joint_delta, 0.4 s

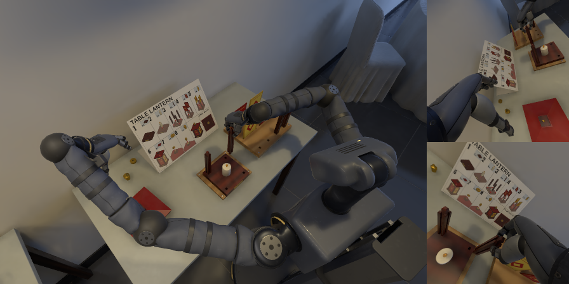R joints 106 20 -86 104 72 -83 73, 518 27 1014, 1 2 -100, 97 23 1, 6, tips 15 32 124, 15 63 125, 7 45 63, -10 43 56, -22 41 51. L joints 106 54 -53 42 94 -113 -55, 540 490 1146, 0 0 -100, -58 82 0, 96, tips 15 12 123, 21 -106 124, 4 -106 125, -13 -107 122, -28 -104 102. Torso joints 582. Base. Camera 8 435 1795, 52 -32 -79, -53 -85 0

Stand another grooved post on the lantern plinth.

R492465491479484507517494t501513497i502487496m500500500r500499500l501499501 L500500500499500500500500 B500500500
